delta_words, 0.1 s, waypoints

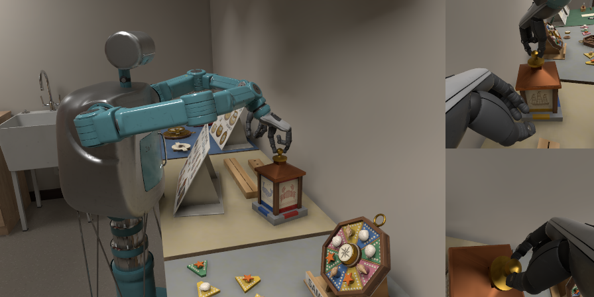R 187 399 1160, 0 100 0, 94 0 -35, 9, tips 11 30 125, 20 63 126, 6 45 69. L 107 396 1357, -30 87 -39, -79 0 61, 15, tips 15 -32 124, 21 -62 125, 4 -62 125. Base. Camera 648, -1 32 95, 100 4 0

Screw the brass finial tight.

R right 0 tipaway 0 close 9t507508498i497493498m500500499 L right 0 tipaway 0 open 1t500501500i500500500 B499500500
